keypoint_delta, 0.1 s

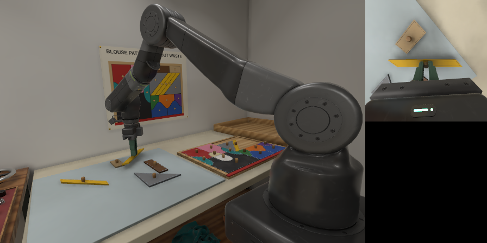R -230 279 802, 0 100 0, 6 0 100, 12. Base. Camera 1128, -1 18 98, 100 4 0

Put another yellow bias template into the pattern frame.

R519482507501500511500500487
